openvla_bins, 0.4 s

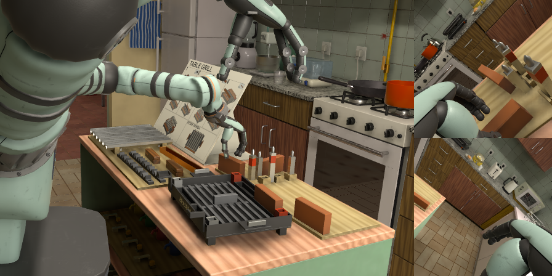R 69 -85 647, -5 96 27, 97 -2 25, 81, tips 13 -10 103, 18 89 104, 3 90 105. L 70 42 1331, -4 96 27, -82 12 -56, 28, tips 13 -19 105, 17 -60 105, 3 -60 105. Base. Camera 1340, 4 -96 -27

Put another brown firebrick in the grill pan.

128 128 128 128 128 128 255 128 128 128 128 128 128 128 128 128 128 141 132 128 128 128 89 128 128 128 128 128 128 128 128 128 128 128 128
